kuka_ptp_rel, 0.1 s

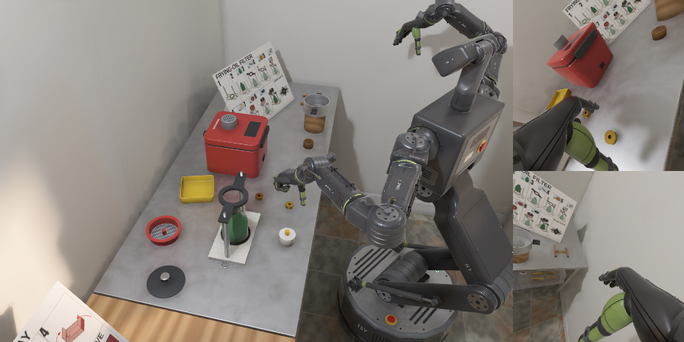R joints 126 67 -79 113 -90 103 -127, 401 -310 345, 0 0 -100, 99 -16 0, 96, tips 15 -12 123, 21 106 124, 4 106 125, -13 107 122, -28 104 102. L joints 94 116 -100 132 71 -51 22, 312 435 62, 1 0 -100, -100 0 -1, 96, tips 15 12 123, 24 -105 125, 6 -107 126, -10 -41 66, -22 -39 60. Torso joints 330. Base. Camera -386 1221 1049, 57 -51 -65, -67 -74 0

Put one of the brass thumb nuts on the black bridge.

L: PTP_REL {A1 -0.55, A2 0.14, A3 -1.12, A4 -0.43, A5 -0.42, A6 1.61, A7 -0.81}
L: GRIP(92.9)
L: SET_thumb({thumb_x -0.1, thumb_y -7.9, thumb_z 2.0})
L: SET_index({index_x 0.0, index_y 6.5, index_z 1.2})
L: SET_middle({middle_x 0.1, middle_y 4.9, middle_z 0.0})
